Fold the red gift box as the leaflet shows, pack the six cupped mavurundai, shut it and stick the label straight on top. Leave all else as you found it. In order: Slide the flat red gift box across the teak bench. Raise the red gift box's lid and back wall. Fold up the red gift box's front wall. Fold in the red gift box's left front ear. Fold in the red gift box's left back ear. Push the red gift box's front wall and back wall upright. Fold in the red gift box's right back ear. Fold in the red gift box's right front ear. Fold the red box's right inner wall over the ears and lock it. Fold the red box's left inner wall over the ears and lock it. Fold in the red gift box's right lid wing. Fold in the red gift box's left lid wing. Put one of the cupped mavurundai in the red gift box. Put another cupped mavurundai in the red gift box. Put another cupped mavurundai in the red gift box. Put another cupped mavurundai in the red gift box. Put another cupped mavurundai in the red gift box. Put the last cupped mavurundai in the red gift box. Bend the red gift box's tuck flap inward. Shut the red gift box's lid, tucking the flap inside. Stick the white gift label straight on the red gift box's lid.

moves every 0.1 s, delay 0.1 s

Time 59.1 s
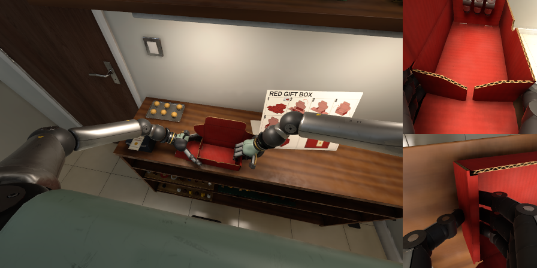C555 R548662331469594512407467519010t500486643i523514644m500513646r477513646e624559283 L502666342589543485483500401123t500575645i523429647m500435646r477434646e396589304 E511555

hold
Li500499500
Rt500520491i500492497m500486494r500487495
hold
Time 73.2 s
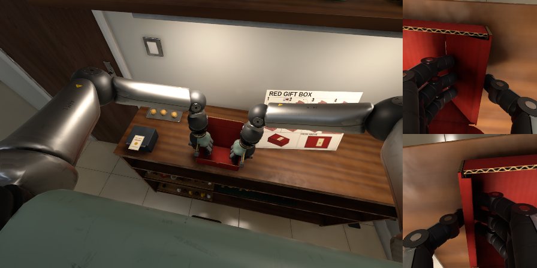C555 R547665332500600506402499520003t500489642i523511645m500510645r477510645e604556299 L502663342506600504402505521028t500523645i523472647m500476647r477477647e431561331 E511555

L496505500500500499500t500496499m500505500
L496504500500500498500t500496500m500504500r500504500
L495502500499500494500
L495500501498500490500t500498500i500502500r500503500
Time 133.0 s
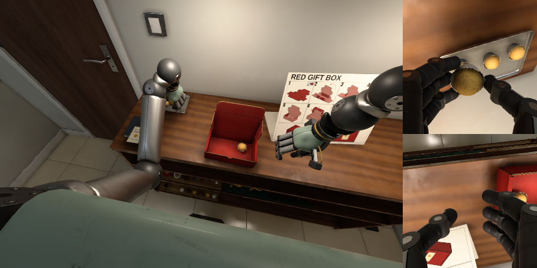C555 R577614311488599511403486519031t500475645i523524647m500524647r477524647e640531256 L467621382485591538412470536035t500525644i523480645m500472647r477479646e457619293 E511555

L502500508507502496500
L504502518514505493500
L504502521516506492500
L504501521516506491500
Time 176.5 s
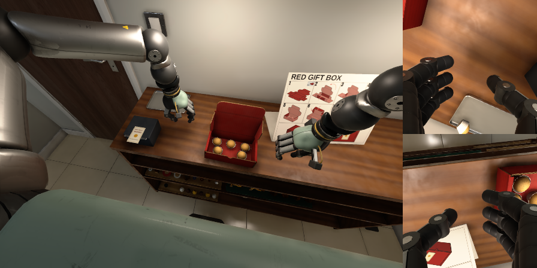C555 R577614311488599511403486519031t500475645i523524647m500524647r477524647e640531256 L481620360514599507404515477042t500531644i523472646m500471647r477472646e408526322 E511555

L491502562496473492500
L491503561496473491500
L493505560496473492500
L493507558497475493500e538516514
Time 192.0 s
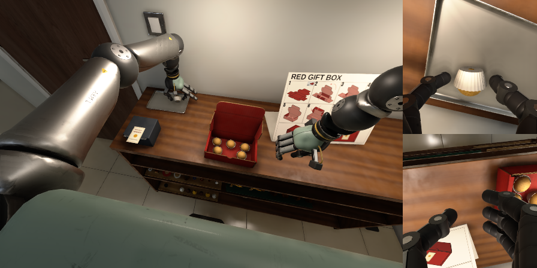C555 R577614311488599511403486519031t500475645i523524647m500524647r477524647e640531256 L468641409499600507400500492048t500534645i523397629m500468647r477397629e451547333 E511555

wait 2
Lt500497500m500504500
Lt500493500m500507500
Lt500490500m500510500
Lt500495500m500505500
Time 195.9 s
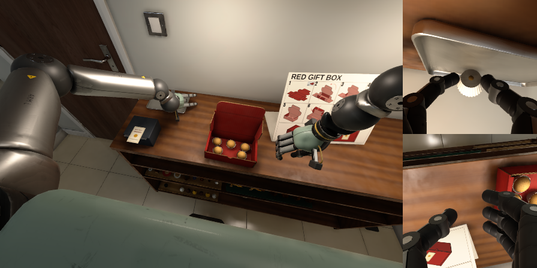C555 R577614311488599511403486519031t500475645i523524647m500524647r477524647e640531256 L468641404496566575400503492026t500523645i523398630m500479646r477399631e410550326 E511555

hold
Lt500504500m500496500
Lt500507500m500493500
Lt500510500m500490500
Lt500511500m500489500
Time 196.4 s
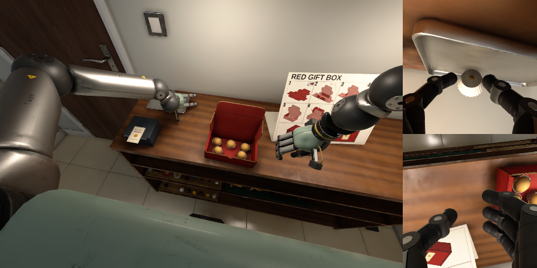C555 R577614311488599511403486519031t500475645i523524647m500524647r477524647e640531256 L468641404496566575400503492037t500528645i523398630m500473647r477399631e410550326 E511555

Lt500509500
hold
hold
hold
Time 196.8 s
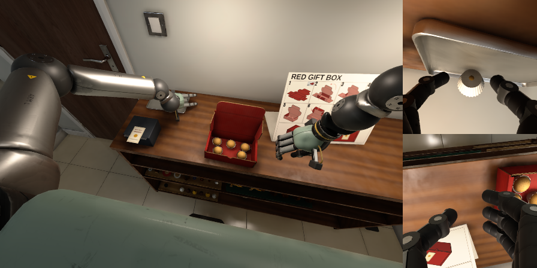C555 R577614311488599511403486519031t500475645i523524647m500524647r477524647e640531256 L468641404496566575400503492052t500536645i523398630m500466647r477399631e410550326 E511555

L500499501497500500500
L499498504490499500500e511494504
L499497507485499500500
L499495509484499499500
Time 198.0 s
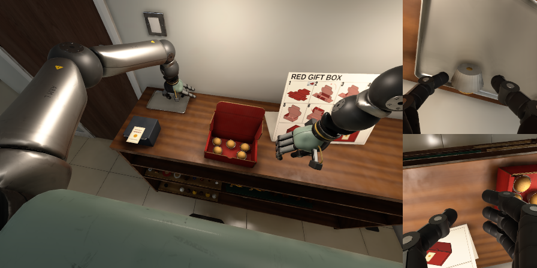C555 R577614311488599511403486519031t500475645i523524647m500524647r477524647e640531256 L466640412494594533402502479053t500536645i523398630m500466646r477399631e428546331 E511555

L491499497500485495500
L492499497499485495500
L492499496498485495500
L492499495498485495500
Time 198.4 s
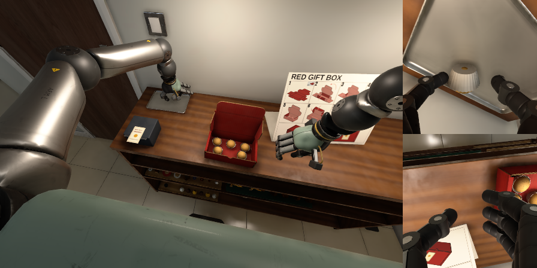C555 R577614311488599511403486519031t500475645i523524647m500524647r477524647e641531256 L462640411494595531410509456053t500536645i523398630m500465646r477399631e427548331 E511555

L492499495498485495500
L493498495498485493500
L493498494498486493500e496500500
L493499493498486493500
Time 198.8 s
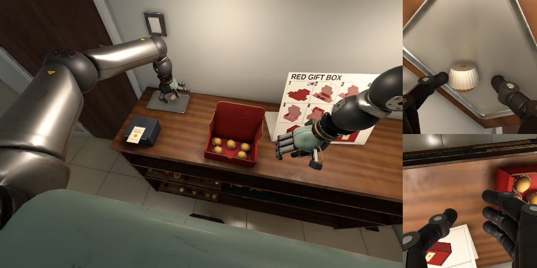C555 R577614311488599511403486519031t500475645i523524647m500524647r477524647e640531256 L459640409496596527424515437053t500536645i523398630m500465646r477399631e424550330 E511555

L494499494497486492500
L494499493496487492500
L494499493496487492500
L495499493496487492500
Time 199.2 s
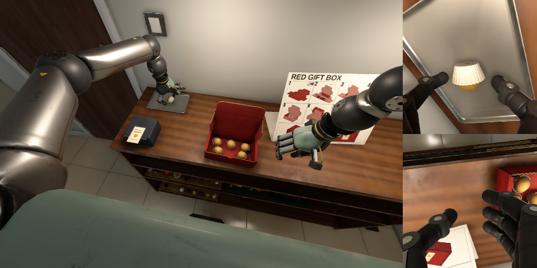C555 R577614311488599511403486519031t500475645i523524647m500524647r477524647e640531256 L457640406502598522441519422053t500536645i523398630m500465646r477399631e420550329 E511555

L496499493496487492500
L496499493495487492500
L496499493495488491500
L496499493496488490500
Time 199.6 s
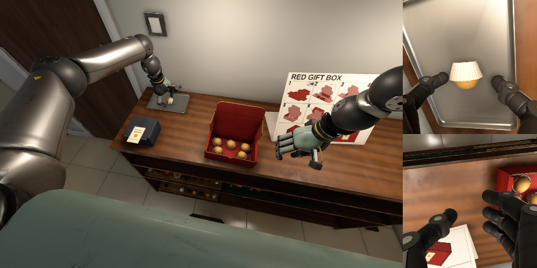C555 R577614311488599511403486519031t500475645i523524647m500524647r477524647e641531256 L455640404511598516460519410053t500536645i523398630m500465646r477399631e417552328 E511555

L497499493497490492500
hold
L499499498
L500499499500500500500
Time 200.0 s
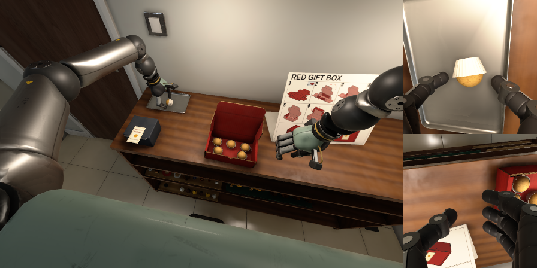C555 R577614311488599511403486519031t500475645i523524647m500524647r477524647e641531256 L455640402518597515472519406053t500536645i523398630m500465646r477399631e412554326 E511555

hold
L501496499499498497500
L501490499497495491500
L502488498495490484500
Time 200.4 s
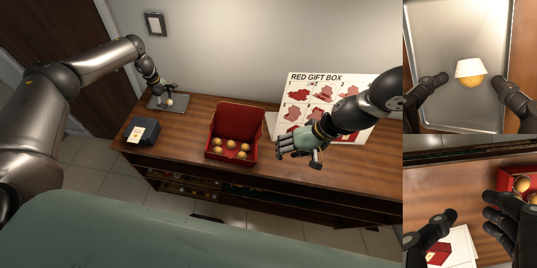C555 R577614311488599511403486519031t500475645i523524647m500524647r477524647e640531256 L455639402520597514475519405053t500536645i523398630m500465646r477399631e412554326 E511555

L503492498493486477500
L502497498493488478500
L501499499497494488500
L501499499499498496500
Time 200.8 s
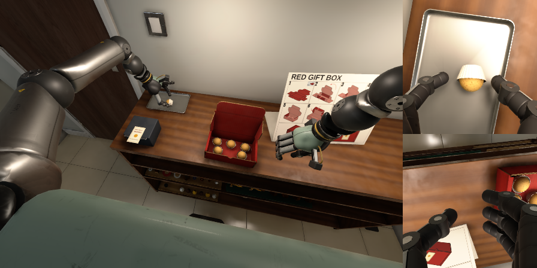C555 R577614311488599511403486519031t500475645i523524647m500524647r477524647e641531256 L457636402546588511497514401053t500536645i523398630m500465646r477399631e407558323 E511555

hold
hold
Lt500502501i500500499m500498501r500499499
Lt500510503i500506504m500490502r500505503
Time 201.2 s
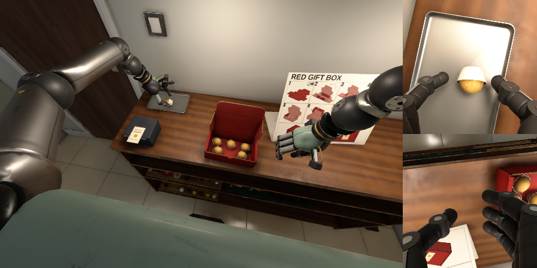C555 R577614311488599511403486519031t500475645i523524647m500524647r477524647e640531256 L457636402546588511497514401053t500537645i523398630m500465647r477399631e406558323 E511555

Lt500520504i500512509m500476503r500515510
Lt500531501i500518511m500471501r500522513
Lt500529499i500514508m500474499r500516509
Li500508504m500482497r500508503
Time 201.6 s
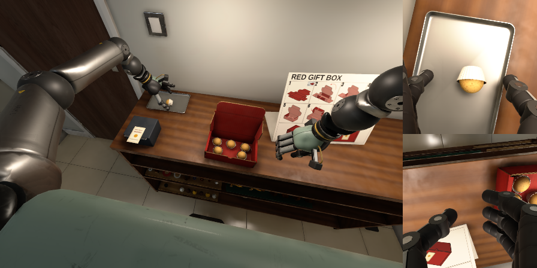C555 R577614311488599511403486519031t500475645i523524647m500524647r477524647e641531256 L457636402546588511497514401100t500558648i523417644m500441650r477419645e407558323 E511555

Lt500512497i500501500m500489497r500500499
Lt500506498r500497497
Li500496497
Lt500500499i500503499m500503500r500502498
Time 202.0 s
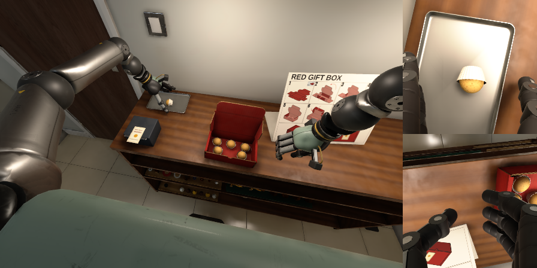C555 R577614311488599511403486519031t500475645i523524647m500524647r477524647e641531256 L457636402546588511497514401126t500573646i523426648m500427647r477427649e407558323 E511555

Lt500495499i500507498m500507500r500505498
Lt500491499i500510498m500510500r500509497
Lt500490500i500508498m500510500r500507498
Lt500490500i500507499m500510500r500507499
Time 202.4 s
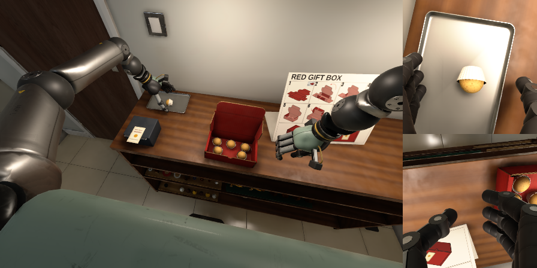C555 R577614311488599511403486519031t500475645i523524647m500524647r477524647e641531256 L457636402546588511497514401115t500568645i523435647m500435647r477435647e407558323 E511555

Lt500492500i500508500m500511500r500508500
Lt500493500i500509500m500511500r500510500
Lt500494500i500511500m500511500r500511500
Lt500494500i500511500m500511500r500511500
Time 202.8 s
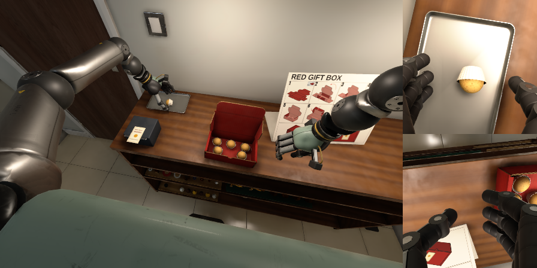C555 R577614311488599511403486519031t500475645i523524647m500524647r477524647e641531256 L457636402546588511497514401093t500559646i523445647m500448647r477445647e407558323 E511555

Lt500493500i500511500m500512500r500511500
Lt500492500i500511500m500512500r500511500
Lt500491500i500511500m500512500r500511500
Lt500491500i500511500m500505500r500512500
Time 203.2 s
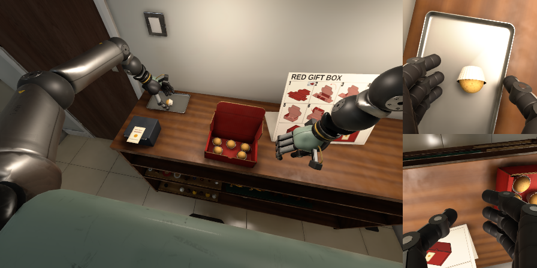C555 R577614311488599511403486519031t500475645i523524647m500524647r477524647e641531256 L457636402546588511497514401073t500552646i523458647m500461647r477458647e407558323 E511555

Lt500490500i500505500m500505500r500505500
Lt500490500i500505500m500503500r500505500
Lt500491500i500504500r500503500
Lt500490500
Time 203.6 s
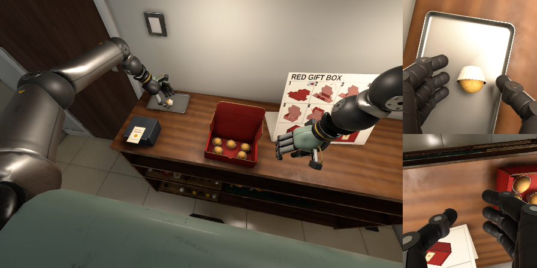C555 R577614311488599511403486519031t500475645i523524647m500524647r477524647e641531256 L457636402546588511497514401057t500542646i523466647m500467647r477466647e407558323 E511555

Lt500498499i500503499m500503499r500503499
Lt500499499i500501499m500501499r500501499
Lt500497499r500501500
L500500498501500500500t500496499i500501500m500501500r500501500
L500504498501501499500t500499500i500500501m500499501r500500501
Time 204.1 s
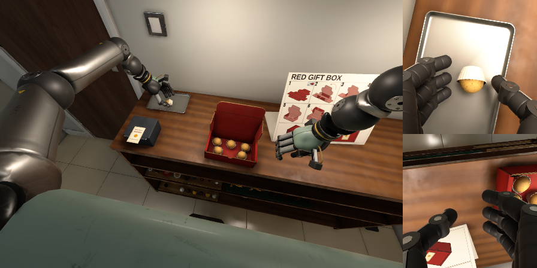C555 R577614311488599511403486519031t500475645i523524647m500524647r477524647e641531256 L457636402546588511497514401050t500536645i523469646m500469646r477469646e407558323 E511555

L500507498501501498500t500499500r500501500
L501507499502501498500t500499500i500499500r500499500
L500507498502501499500
L500508498502501499500
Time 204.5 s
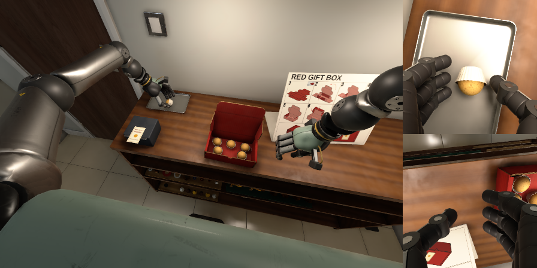C555 R577614311488599511403486519031t500475645i523524647m500524647r477524647e641531256 L457639402548587512496516401048t500534645i523469647m500468647r477469647e406560322 E511555

L500506498502501499500
L500502498501501499500
hold
L500499499
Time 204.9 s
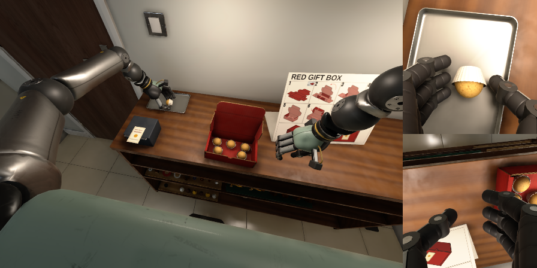C555 R577614311488599511403486519031t500475645i523524647m500524647r477524647e641531256 L457641402549586513495518402048t500534645i523468647m500468647r477468647e405562321 E511555

hold
Lt500497500i500503500m500504500r500503500
L501499499t500494500i500506500m500507500r500507500
Lt500490500i500510500m500510500r500510500
L501499498t500489500i500510500m500506500r500507500
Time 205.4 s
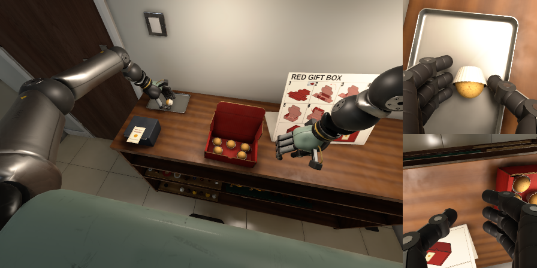C555 R577614311488599511403486519031t500475645i523524647m500524647r477524647e641531256 L457642402550586513495518402041t500531645i523472647m500472647r477472647e405562321 E511555

Lt500495500i500505500m500506500r500505500
Lt500499500i500499500m500503499r500501500
L500499499t500498499i500500499m500505499r500501500
Lt500494498i500502499m500507498r500502499
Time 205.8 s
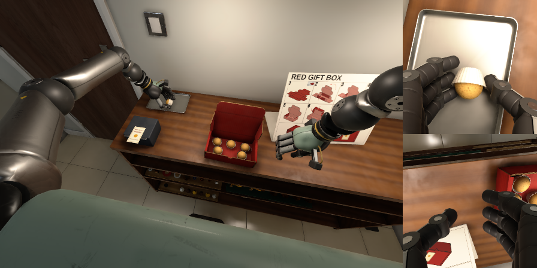C555 R577614311488599511403486519031t500475645i523524647m500524647r477524647e641531256 L457641402550586513495518402035t500527645i523478647m500474648r477478647e405562321 E511555

Lt500491497i500504499m500507498r500503499
hold
Lt500492498m500508498r500503500
Lm500509498
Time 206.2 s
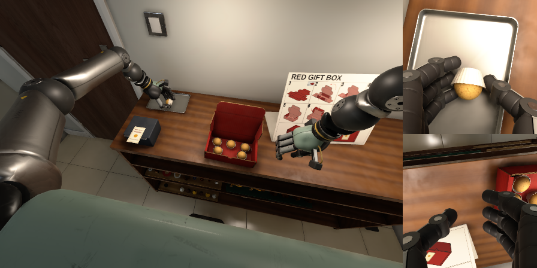C555 R577614311488599511403486519031t500475645i523524647m500524647r477524647e641531256 L457642402550586513495518402033t500525644i523481646m500474647r477480646e405562321 E511555

L500497499i500501500m500510498
L500493499r500502499
L500488498
L500484498e499490502
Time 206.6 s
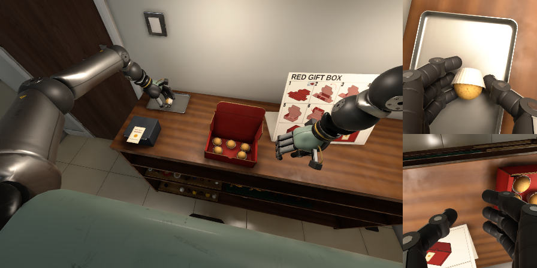C555 R577614311488599511403486519031t500475645i523524647m500524647r477524647e641531256 L457640402550586513495518402033t500525644i523481646m500474647r477481646e405562321 E511555

L500485498
L500491499
hold
hold
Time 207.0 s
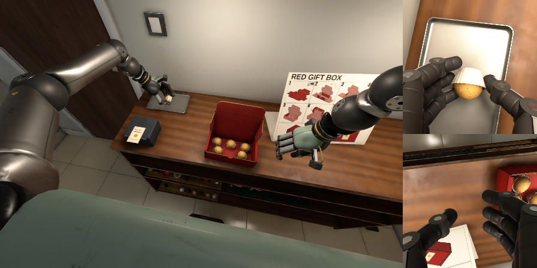C555 R577614311488599511403486519031t500475645i523524647m500524647r477524647e641531256 L457635402550586513495518402033t500525644i523482646m500474647r477481646e403559321 E511555

L500499498
hold
hold
hold
hold
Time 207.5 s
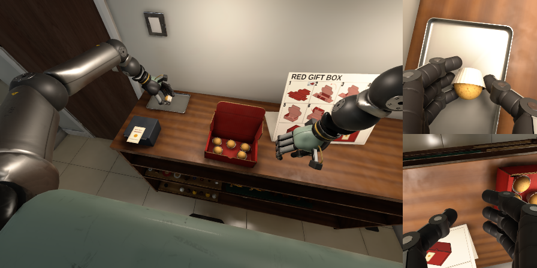C555 R577614311488599511403486519031t500475645i523524647m500524647r477524647e641531256 L457635402550586513495518402033t500525644i523482646m500474647r477481646e403559321 E511555

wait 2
L504499498503504510500
L507500498505507519500
L509500498506508522500
L509500498507509523500
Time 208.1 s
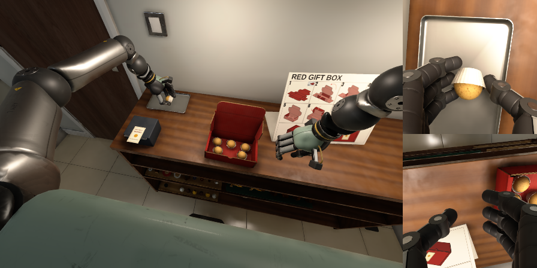C555 R577614311488599511403486519031t500475645i523524647m500524647r477524647e641531256 L459636402531594515482521404033t500525644i523482646m500474647r477481646e408555324 E511555

L509500498507509524500
L508501498507509524500
L508501498507509523500
L507501498507509523500t500494499
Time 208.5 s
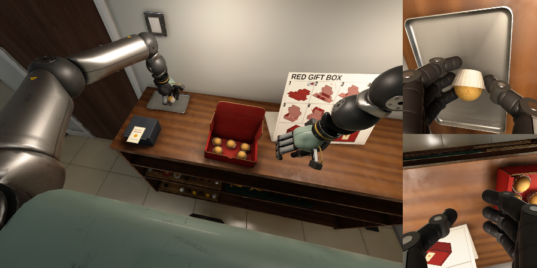C555 R577614311488599511403486519031t500475645i523524647m500524647r477524647e640531256 L462637401500597523462521410032t500525644i523482645m500475647r477481646e418551329 E511555

L507501498507508522500t500493499e538491511
L507502498506507520500t500492498i500501500e536488509
L505504498504505513500e529493505
L501507498501502506500t500494498e515501503
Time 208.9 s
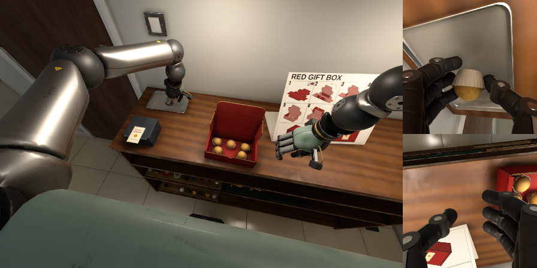C555 R577614311488599511403486519031t500475645i523524647m500524647r477524647e640531256 L464638401477592531448515416032t500525645i523482645m500475647r477481646e429547331 E511555

L499508499t500495499i500499500m500508498r500501500e508505501
L498508499e503509500
L499504499501500500500e502506500
Le502503500
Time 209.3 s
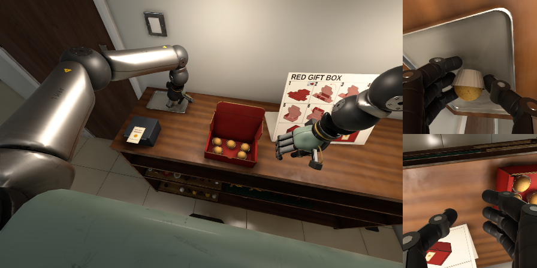C555 R577614311488599511403486519031t500475645i523524647m500524647r477524647e640531256 L464642401475591532447514417032t500525645i523482646m500475647r477480646e433549332 E511555

hold
hold
hold
hold
L498499499
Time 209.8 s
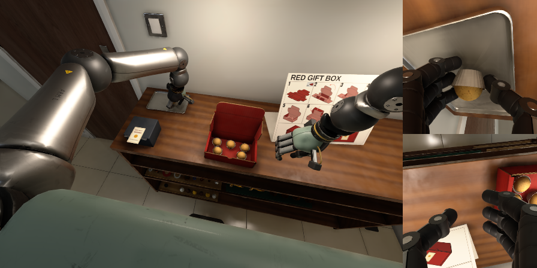C555 R577615311488599511403486519031t500475645i523524647m500524647r477524647e640531256 L464642401475591532447515417032t500525645i523481646m500475647r477480646e432550332 E511555

hold
hold
L499499499
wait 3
L500500499
hold
